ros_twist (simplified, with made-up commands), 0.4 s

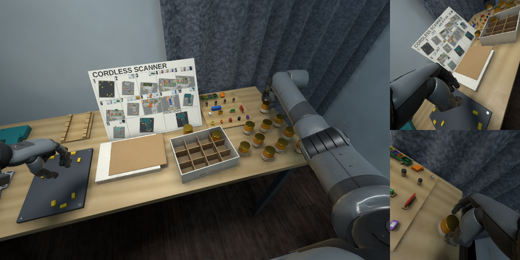R 717 -524 54, 0 -1 -100, 98 -20 0, 33, tips 16 13 123, 27 80 125, 6 43 75, -13 40 66. L 465 305 164, -2 1 -100, -87 50 2, 20, tips 16 -29 123, 25 -65 125, 6 -65 125, -13 -40 67. Base. Camera 127 -18 612, 66 -15 -74, -22 -97 0

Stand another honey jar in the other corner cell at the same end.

right_twist: {linear: {x: 0.000, y: 0.000, z: -0.004}, angular: {x: 0.00, y: 0.00, z: 0.00}}
right_gripper: {position: 0.006}
right_thumb: {thumb_x: 0.003, thumb_y: 0.049, thumb_z: -0.008}
right_index: {index_x: -0.003, index_y: -0.046, index_z: -0.011}
right_middle: {middle_x: 0.000, middle_y: 0.000, middle_z: -0.007}
right_ring: {ring_x: 0.000, ring_y: 0.000, ring_z: -0.006}
left_twist: {linear: {x: 0.000, y: 0.000, z: 0.000}, angular: {x: 0.00, y: 0.00, z: 0.00}}
left_gripper: {position: 0.020}
left_thumb: {thumb_x: 0.000, thumb_y: 0.000, thumb_z: 0.000}
left_index: {index_x: 0.000, index_y: 0.000, index_z: 0.000}
left_middle: {middle_x: 0.000, middle_y: 0.000, middle_z: 0.000}
left_ring: {ring_x: 0.000, ring_y: 0.000, ring_z: 0.000}
cmd_vel: {linear: {x: 0.000, y: 0.000}, angular: {z: 0.000}}
